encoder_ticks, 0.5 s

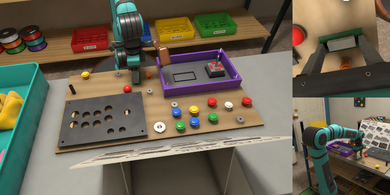R joints 13 -14 125 0 70 -79, 472 -93 35, 0 0 -100, -91 41 0, 64. Camera 1074 -308 610, -61 25 -75, 45 89 -6
2198,1886,3469,2047,2841,1152,64

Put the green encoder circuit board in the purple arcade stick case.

2200,1889,3474,2052,2835,1148,38
